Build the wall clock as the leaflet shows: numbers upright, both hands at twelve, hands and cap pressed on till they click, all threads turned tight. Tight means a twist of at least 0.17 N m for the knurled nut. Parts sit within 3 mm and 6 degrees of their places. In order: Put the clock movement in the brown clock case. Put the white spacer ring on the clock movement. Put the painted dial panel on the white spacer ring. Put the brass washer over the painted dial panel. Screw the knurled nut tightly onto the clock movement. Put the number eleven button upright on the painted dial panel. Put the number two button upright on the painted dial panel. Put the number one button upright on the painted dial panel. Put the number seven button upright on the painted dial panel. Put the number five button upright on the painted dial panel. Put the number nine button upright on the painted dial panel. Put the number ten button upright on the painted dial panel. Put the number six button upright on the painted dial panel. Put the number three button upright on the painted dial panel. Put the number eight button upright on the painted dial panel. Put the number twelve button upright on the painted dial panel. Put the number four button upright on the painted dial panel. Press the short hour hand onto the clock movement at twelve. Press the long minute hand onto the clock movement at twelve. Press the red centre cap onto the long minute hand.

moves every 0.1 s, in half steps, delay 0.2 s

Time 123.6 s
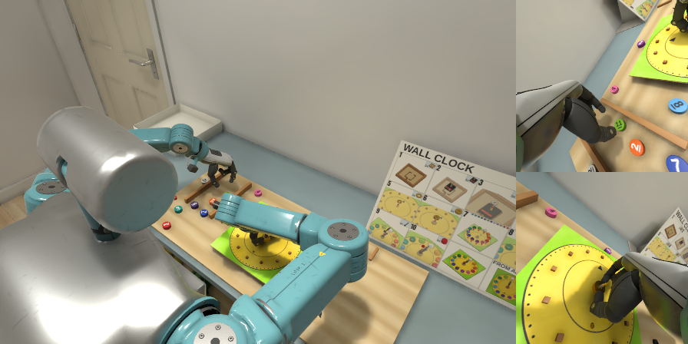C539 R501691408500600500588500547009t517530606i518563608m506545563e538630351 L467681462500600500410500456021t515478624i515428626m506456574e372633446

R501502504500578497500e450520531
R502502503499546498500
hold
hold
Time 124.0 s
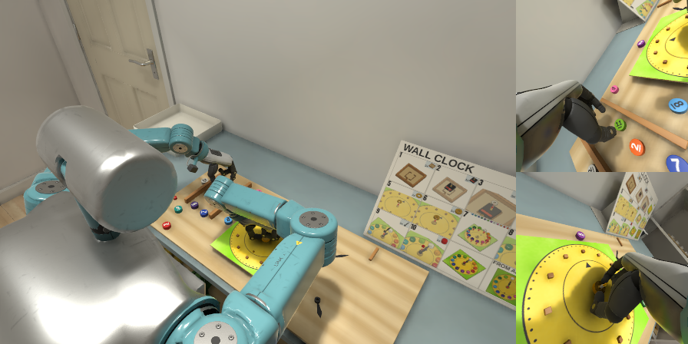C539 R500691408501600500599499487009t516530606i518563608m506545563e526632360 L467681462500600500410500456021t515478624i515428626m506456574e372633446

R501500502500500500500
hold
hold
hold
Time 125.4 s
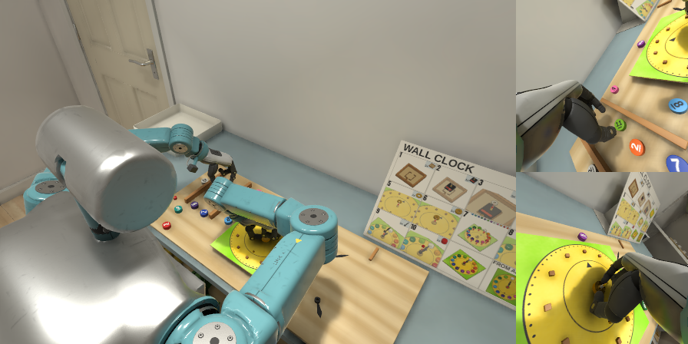C539 R501691408501600500600499502010t517530607i518564609m506545563e526630360 L467681462500600500410501456021t515478624i515428626m506456574e372633445

R506502501497392500500t499496500i500504499
R503502500498390501500t499495501i499504499m500499505e568466435
R502502499498388501500t499496500m500499506
R500500500498388501500t500499500m500500506e555470430
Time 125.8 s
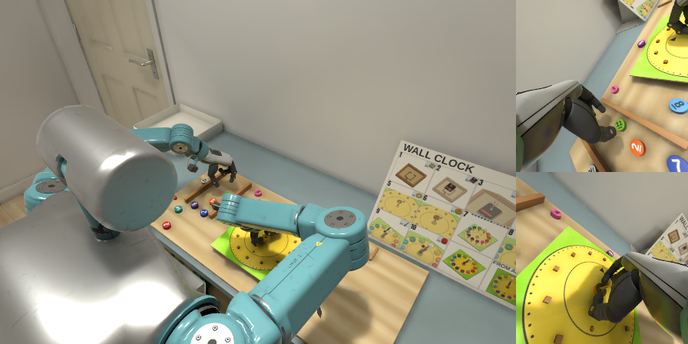C539 R501691409501600500574499567015t516526607i518567608m506545563e537624352 L467681463500600500410501456021t515478624i515428626m506456574e372633446

R498498501498388501500t501501499m500500506
R498498501498392501500m500500505e527460454
R501500502501414502500m500500504
R501498502501438502500m500500502
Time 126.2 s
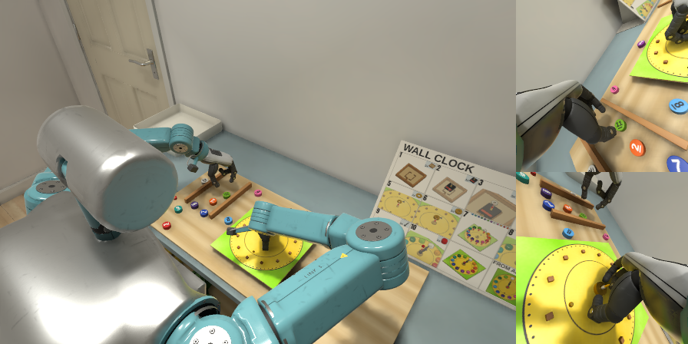C539 R501692409501600499502501600018t516524606i517569608m506544571e548617338 L467681462500600500410501456021t515478624i515428626m506456574e372633446

R500498500501450502500e489460509
R500498503501452502500e485464514
R501500504500452500500e498504504
R500500503500450500500e512554493
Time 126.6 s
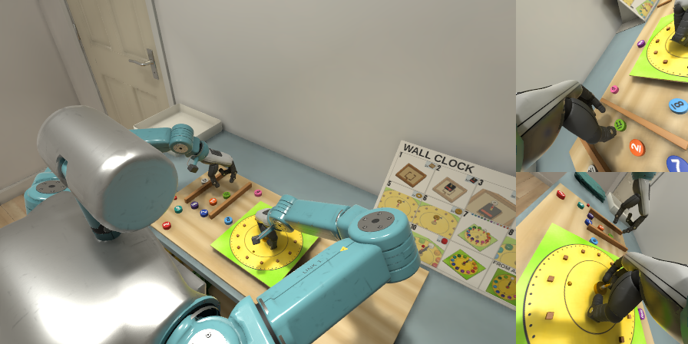C539 R501691409501600500457501590017t517524606i517569608m506544574e549609336 L467681462500600500410500456021t515478624i515428626m506456574e372633446

R499500498498448501500e517584487
R499500498498446501500e508586494
R497500500500436500500e493586508
R498500501500416500500
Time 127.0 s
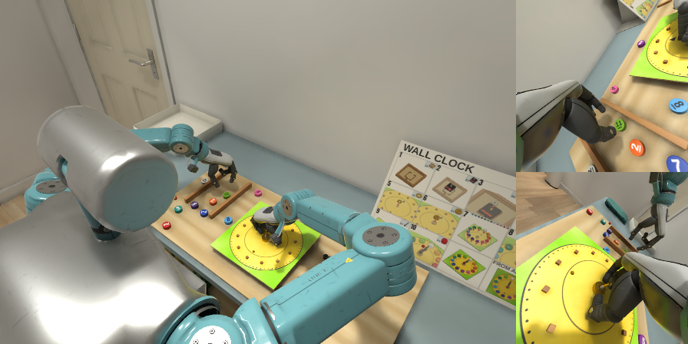C539 R501691410501600500427501569017t517524606i517569608m506544574e550617335 L467681462500600500410500456021t515478624i515428626m506456574e372633446

R500502500499398498500
R497502500500390500500
R494502499500390500500
R494500499499390498500
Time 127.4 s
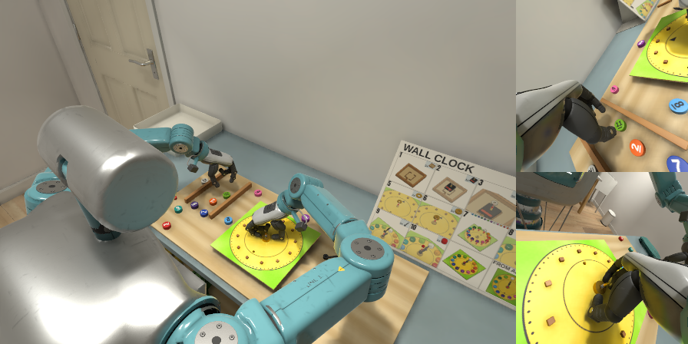C539 R501691410501600500401501512017t517524606i517569608m506544574e546631341 L467681462500600500410500456021t515478624i515428626m506456574e372633446

R497500500499390496500
R499500498499390496500e401482571
R500500497499394496500
R502498499499404496500
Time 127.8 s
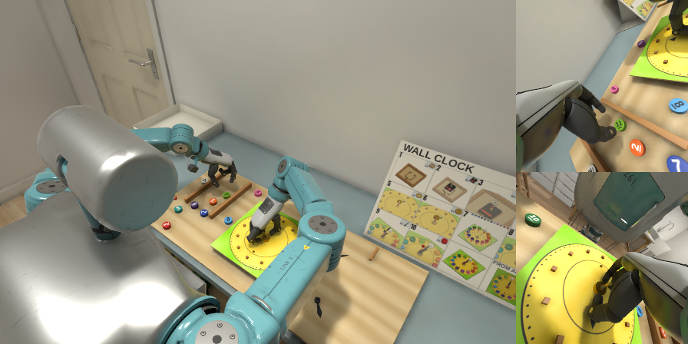C539 R500691409499600500423500436017t517524606i517569608m506544574e528633358 L467681463500600500410500456021t515478624i515428626m506456574e372633446

R503498500499426496500
R501498502500460497500
R501500502
R503500500500498497500
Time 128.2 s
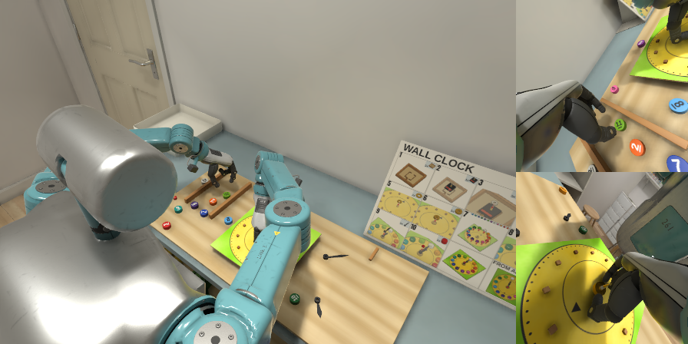C539 R500691409499600499473499404017t517524606i517569608m506544574e513631367 L467681463500600500410500456021t515478624i515428626m506456574e372633445

hold
Rt501504500i501496500
R501502502502504499500t501505500i501495500
R503502500502508499500
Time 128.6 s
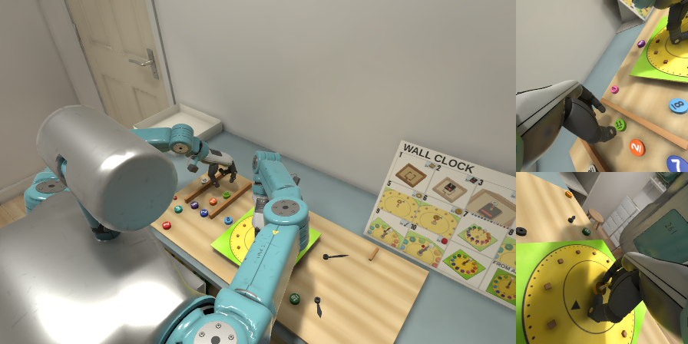C539 R500691409500600500476500403017t517524606i517569608m506544574e512631367 L467681462500600500410500456021t515478624i515428626m506456574e372633445

R502502499502512499500i500495500
R500500500502528499500i500495500
R500500503500562500500t500498500i500499500e535502483
R502502503501592502500t500506497i501493496m500500499
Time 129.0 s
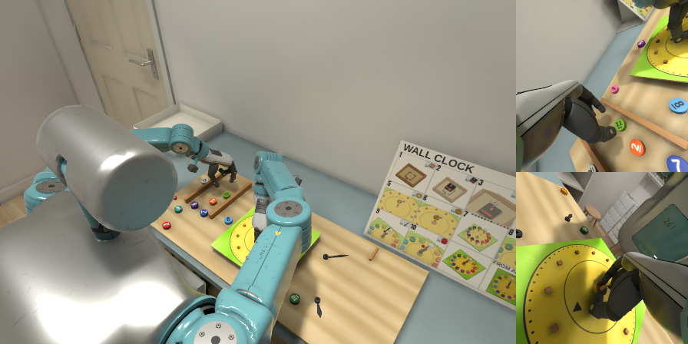C539 R500691409501600501468501405010t518529606i518564608m506544574e514631367 L467681463500600500410500456021t515478624i515428626m506456574e372633445

R502502503501604502500t502514494i503487492m500500497
R502500503501606502500t502517493i503484491e591506437
R502500503501606502500i503484491m500500497
R504500502503606500500t505517492i503482491m500500497
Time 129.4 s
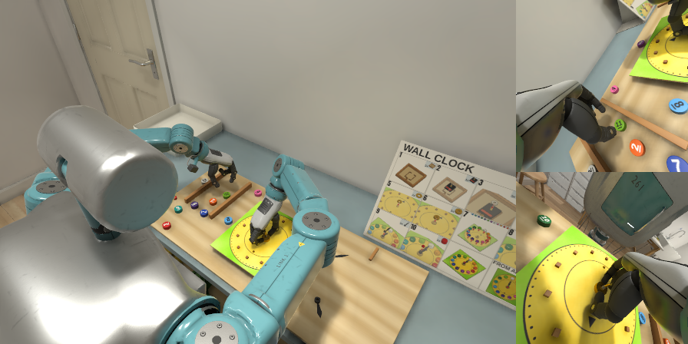C539 R500692409502600500417502444009t516529606i519563607m506544572e526632360 L467681462500600500410500456021t515478624i515428626m506456574e372633446

R505500504503606500500m500500497e574496420
R505500504502606503500t505517491m500500497
R507500502502602503500m500500497
R506500501502592503500e538456451
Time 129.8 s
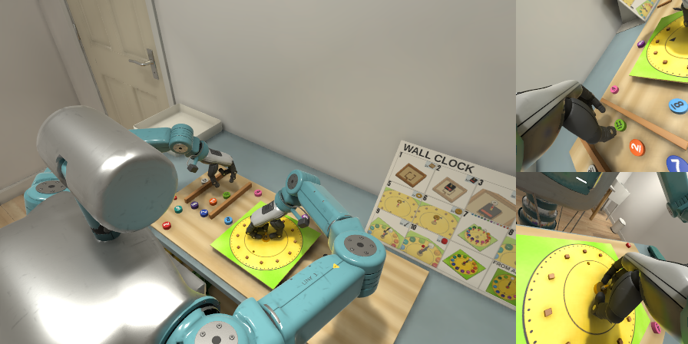C539 R500691409503600500401503517009t514530606i518563608m506544568e543632344 L467681462500600500410501456021t515478624i515428626m506456574e372633446

R504500499501564502500t506518491m500500497
R500502497501536502500
R499502498501524502500t507519490i504483490m500501498
R498502497500522500500
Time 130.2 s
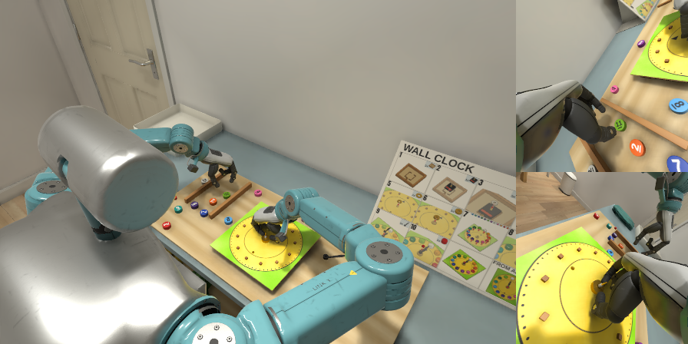C539 R502691410502600500425501567007t514531606i518561608m506544565e551625334 L467681463500600500410500456021t515478624i515428626m506456574e372633446

R498502497500522500500e502478499
R498502497500520500500
R500500500500494500500e500508500
hold
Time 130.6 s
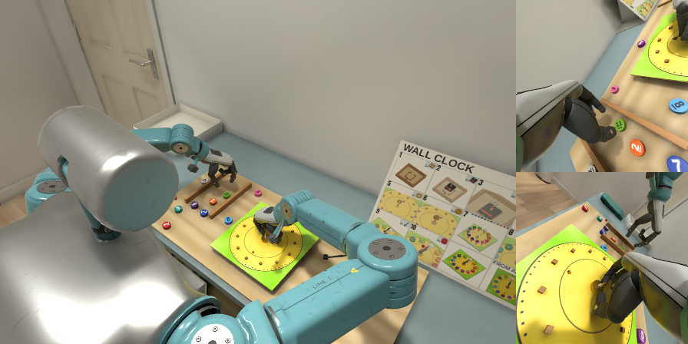C539 R502691410501600500437501577007t513531607i518561608m506545563e552622333 L467681463500600500410500456021t515478624i515428626m506456574e372633446

hold
hold
hold
Rt505512494i502489494
Rt501503499i500497499
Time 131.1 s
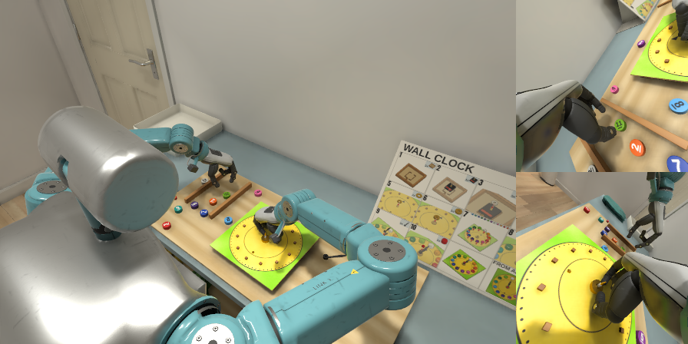C539 R502691410501600500433501575007t514531607i518561608m506545563e552623333 L467681463500600500410500456021t515478624i515428626m506456574e372633446

Rt500499500i500501500
Rt500498500i500502500
Rt500497500
Rt500497500i499503500
Rt501493500i499507500m500499503
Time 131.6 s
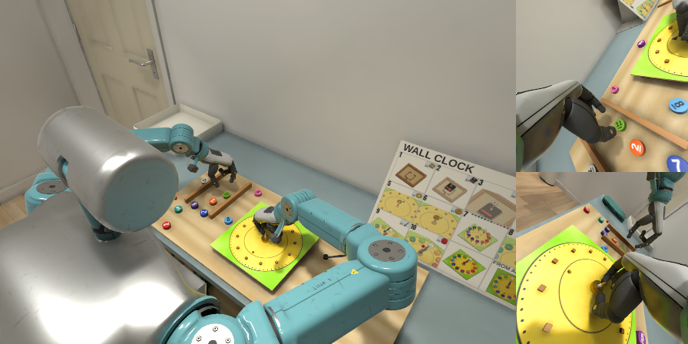C539 R502691410501600500433501575009t514530607i518562608m506545563e552623333 L467681463500600500410500456021t515478624i515428626m506456574e372633446

R500500500t502495500m500499506
Rm500500506
Rt502500500m500500506
Rm500500505
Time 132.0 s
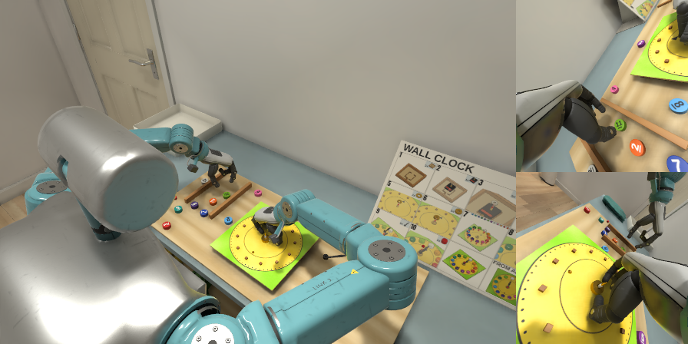C539 R502691410501600500433501575018t515524607i517569608m506544568e552623333 L467681462500600500410500456021t515478624i515428626m506456574e372633446

Rt501500499
Rm500500502
hold
hold
L501514502
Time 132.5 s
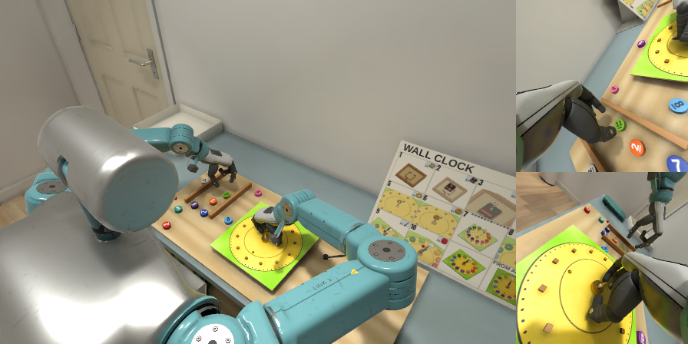C539 R502691410501600500433501575018t516524606i517570608m506544574e552623333 L467681462500600500410500456021t515478624i515428626m506456574e372633446

L502530503
L504542502
L501546502500502500500
L500544500
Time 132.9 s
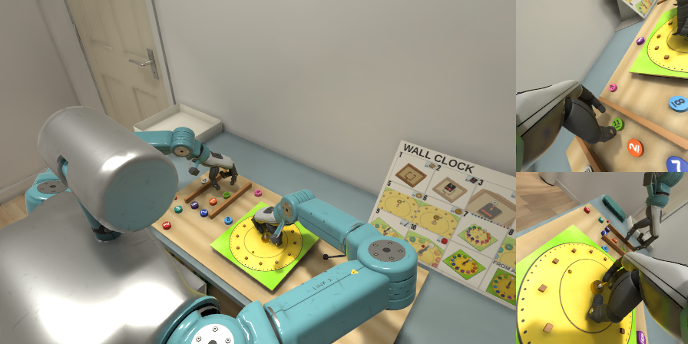C539 R502691410501600500433501575018t516524606i517570608m506544574e552623333 L467685463500600500410500456021t515478624i515428626m506456574e372634445

L500534500
L502522499
L500512500
hold
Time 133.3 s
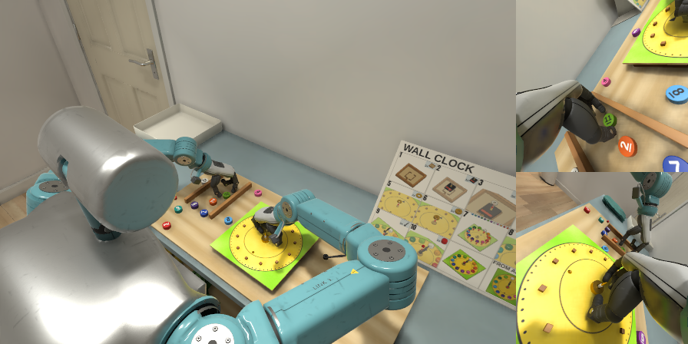C539 R502691410501600500433501575018t516524606i517570608m506544574e552623333 L467693463500600500410500457021t515478624i515428626m506456574e373638445

hold
L500500500
hold
R500498500 Lt500498500i500505499
R500492500 Lt500492500i500507499
R502482499 Lt500490501i500506500
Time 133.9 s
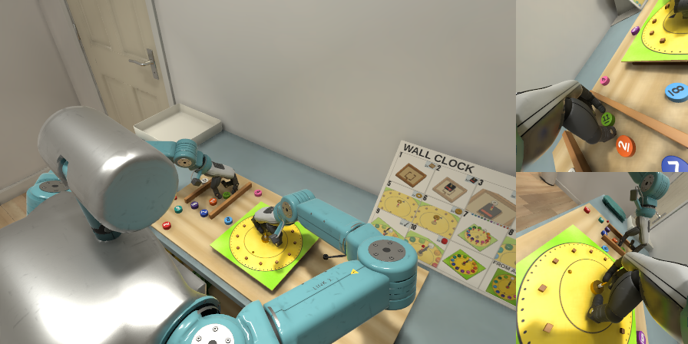C539 R502691410501600500433501575018t516524606i517570608m506544574e552623333 L467694463500600500410500457021t515478624i515428626m506456574e373638445

R508470494500504500500 Lt500496500i500504500
R518458484500508500500 Lt500501500i500501500
R534454469500514500500 Lt500497498i501505498m500500499
R553454454500522500500 Lt501491497i502510497m500500497
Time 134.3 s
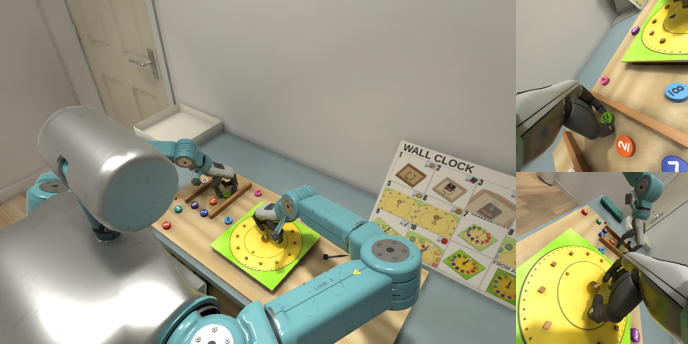C539 R503686409501600500435501576018t516524606i517570608m506544574e553621332 L467694463500600500410500457012t515472625i515434626m507456574e373638445

R572456439500530500500e527466411 Lt501487497i502511497
R583458428498534501500e525468392 L500498500t501488497m500500497
R587462423498536501500e518478385 L500488500m500500497
R590466420498538501500 L502478499500498500500i501511497m500500497
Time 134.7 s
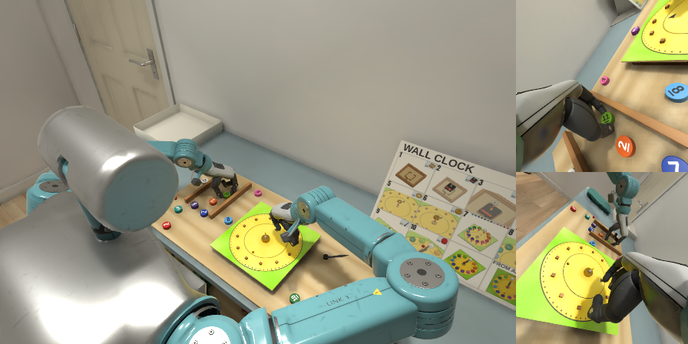C539 R515677398501600501450500586018t516524606i517570608m506544574e558614317 L467694463500600500410500457010t515471624i516435625m507456572e373638445

R591470422500538500500 L511464489500494500500m500500497
R593474421500538500500 L526458475500486500500m500500497
R593476421498538501500 L553454454500474500500
R590478423498538501500 L573458434500464500500m500500497e591500513
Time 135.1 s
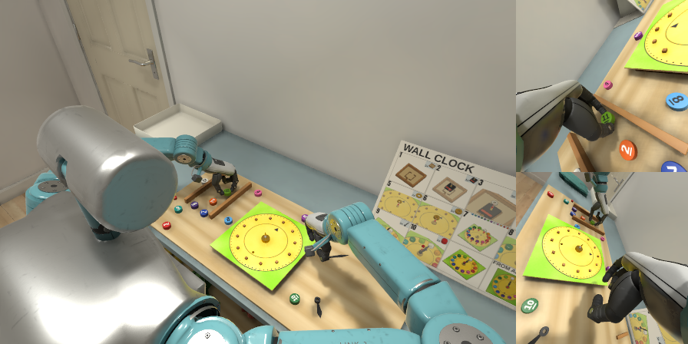C539 R535669382501600501475499597018t516524606i517570608m506544574e560612292 L469689461500600500411500454010t515471624i516435625m507456568e374637445

R578482434498532501500 L584464422501458502500
R562486447499526498500 L586472421501454502500m500500497
R545490463499518498500 L587484420500454500500
R529494475500512500500 L586492421500456500500e640508468
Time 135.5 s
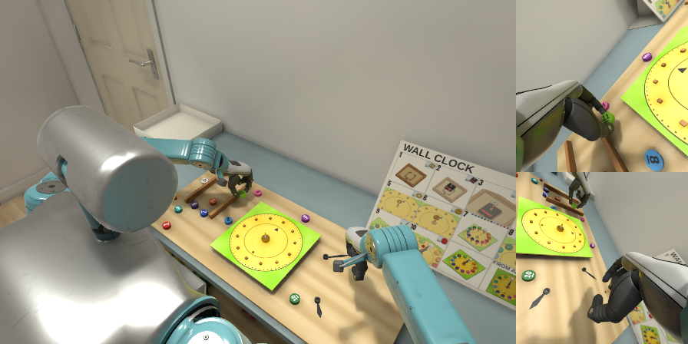C539 R552665366500600501501499600018t516524606i517570608m506544574e556615271 L484680447500600500427500432010t515471624i516435625m507456565e391637447

R514498489500506500500 L571504432500462500500e617506462
R505500496 L555516447502470499500e587510463
L532524470502482499500
L515522486500492500500
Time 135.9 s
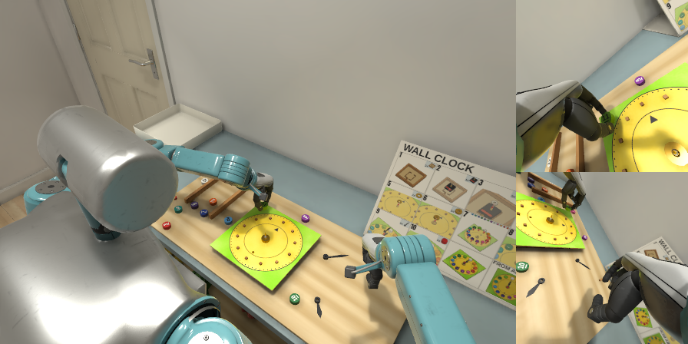C539 R558664362500600501509499600018t516524606i517570608m506544574e554617265 L501680432500600500450500413010t515471624i516435625m507456563e419639442

L505514496
hold
R500500500 L500500500
hold
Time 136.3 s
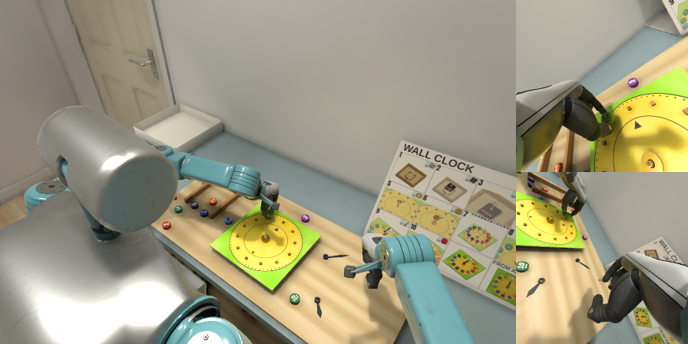C539 R558664362500600500509500600018t516524606i517570608m506544574e554617266 L504683429500600500456500410010t515471624i516435625m507456563e426642438

hold
L500500500
L502504499
L502508499500502500500
L502510499
L500512500
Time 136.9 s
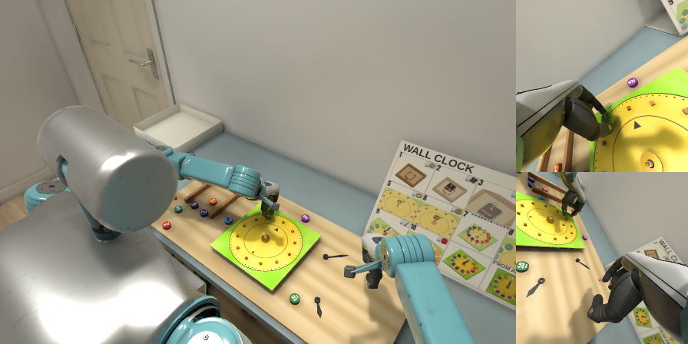C539 R558664362500600500509500600018t516524606i517570608m506544574e554617266 L504684429500600500456500410010t515471624i516435625m507456563e426642438

L499512498
L499512498
L500512500
L501510502
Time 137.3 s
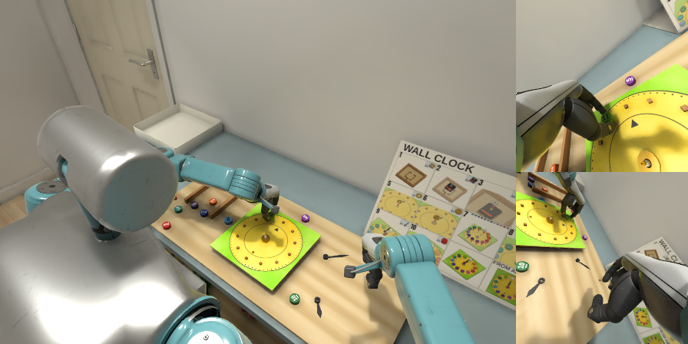C539 R558664362500600500509500600018t516524606i517570608m506544574e554617266 L504686429500600500455500411010t515471624i516435625m507456563e426643437

hold
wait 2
L497500500500498500500
L496500501
hold
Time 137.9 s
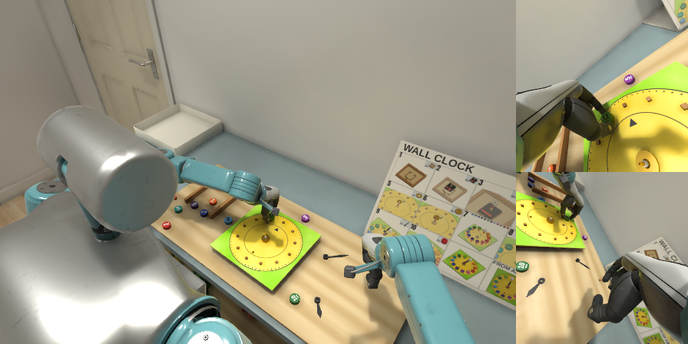C539 R558664362500600500509500600018t516524606i517570608m506544574e554617266 L504688429500600500455500411010t515471624i516435625m507456563e426644437

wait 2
Lt501492498i501508498m500499500
L498500501t500498500i500502500m500499500
Lt500501500i500499500m500501500
Lt500501500i500499500m500501500
Lt500502500i500498500
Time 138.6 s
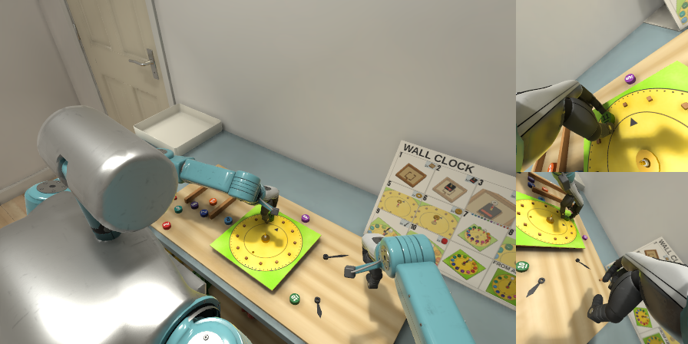C539 R558664362500600500509500600018t516524606i517570608m506544574e554617265 L504688429500600500456500410012t516472624i515435625m507455563e426644437

Lt500502500i500498500
Li500498500
hold
hold
hold
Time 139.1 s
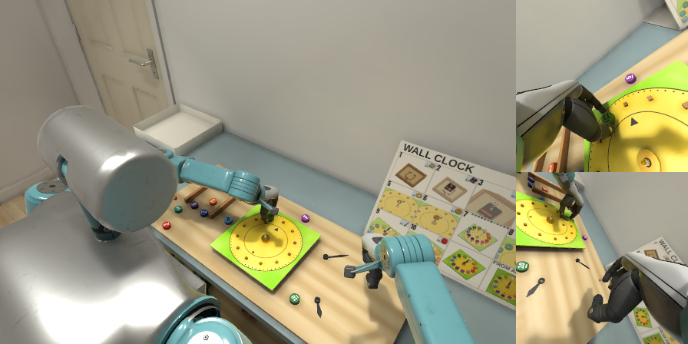C539 R558664362500600500509500600018t516524606i517570608m506544574e554617266 L504688429500600500456500410015t515474624i515432625m507456563e425644437

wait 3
L500498500
L500494500
L500486500t500501500m500500503
L495480504t500502500i500499500m500500506
L479478512m500501507
L460478521500498500500i500499500m500500506
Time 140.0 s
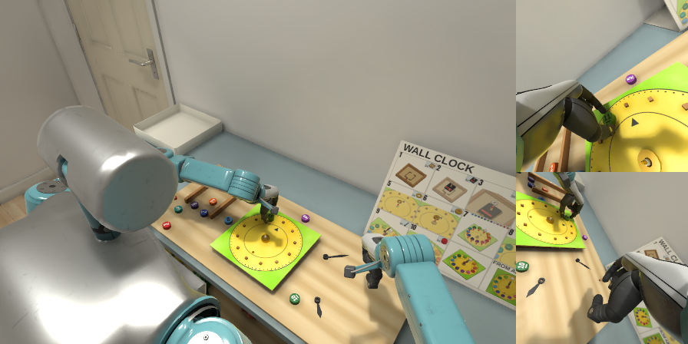C539 R558664362500600500509500600018t516524606i517570608m506544574e554617266 L504686429500600500456500410015t515474624i515431625m507456564e426643437

L440482534t500501500m499500505e442488530
L422488543500498500500m500500502e422488533
L404494552m500500502e398490531
L393496558498498501500e383490525
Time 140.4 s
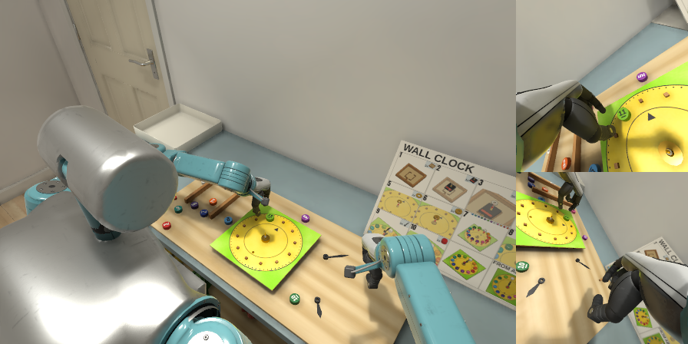C539 R558664362500600500509499600018t516524606i517570608m506544574e554617265 L496682433501600500456501410017t515476624i515430625m507457572e418641442

L388498561498496501500e374488517
L391500559e375484505
L408502551501498502500
L428502541
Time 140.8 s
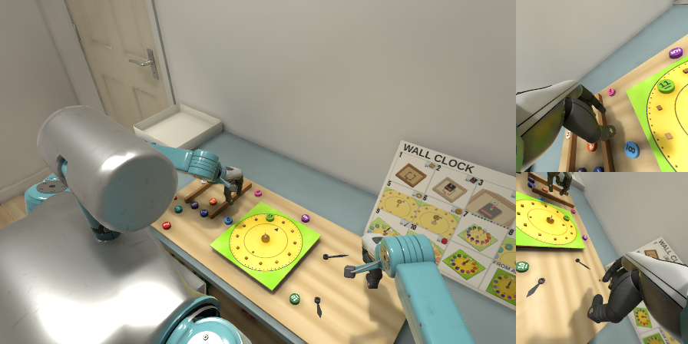C539 R558664362500600501509499600018t516524606i517570608m506544574e554617265 L474681445501600500458500409018t515476624i515430625m507457574e394639447

L451502528500498500500
L469500516
L485500507
L497500502
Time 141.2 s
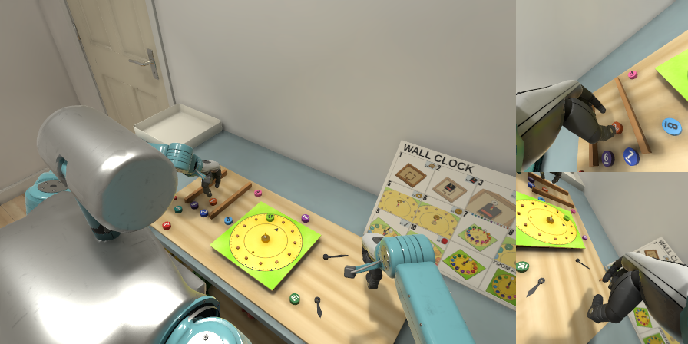C539 R558664362500600501509499600018t516524606i517570608m506544574e554617265 L458681454501600501459501409018t515476624i515430625m507457574e375636446

hold
hold
hold
hold
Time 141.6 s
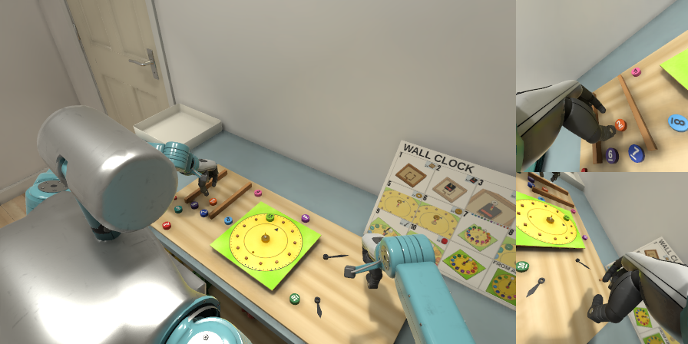C539 R558664362500600500509500600018t516524606i517570608m506544574e554617265 L456681455501600500459501409018t515476624i515430625m507457574e373636445

Rt501498504i499505507
Rt502488514i498516515
Rt501476517i498528515
Rt499472512i500526508
Rt500476504i501515502
Rt499487500i501508499
